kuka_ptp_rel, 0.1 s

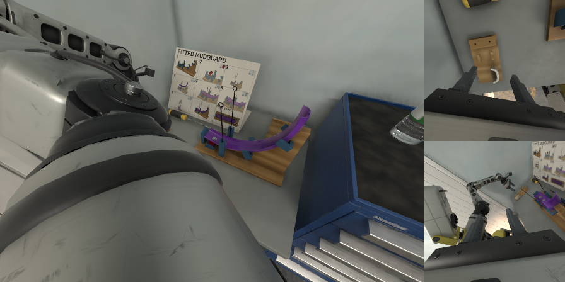R joints 102 19 -82 66 -9 85 147, 403 48 1243, -62 76 -22, 68 37 -63, 50. L joints 54 137 -93 110 -72 51 -24, 87 597 905, 6 4 -100, 16 -99 -3, 74. Torso joints 399. Base. Head 60 48. Camera 79 68 1270, 33 58 -74, 87 -50 0

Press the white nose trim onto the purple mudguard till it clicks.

R: PTP_REL {A1 -0.01, A2 0.55, A3 0.05, A4 0.45, A5 0.02, A6 0.11, A7 0.05}
L: PTP_REL {A1 1.66, A2 0.62, A3 -1.10, A4 -0.63, A5 0.75, A6 1.10, A7 -8.45}
